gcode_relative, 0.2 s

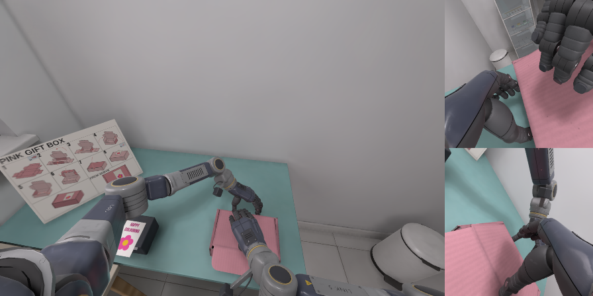R 368 -3 858, 40 0 -92, 76 56 33, 96, tips 15 -12 123, 21 106 124, 4 106 125, -12 107 122, -28 104 102. L 485 -19 781, -30 -14 -94, -7 99 -13, 70, tips 14 -5 124, 21 -89 125, 4 -89 125, -12 -90 122, -27 -90 109. Base. Camera 116 14 1448, 74 13 -66, 17 -99 0

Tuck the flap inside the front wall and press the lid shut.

T1 G91 G1 X-1.6 Y9.0 Z-10.3 A-4.5 B-0.4 C10.9 S96.0
T1 M100 (thumb) -0.1 1.1 0.1
T2 G91 G1 X0.0 Y0.0 Z0.0 A0.0 B0.0 C0.0 S69.9
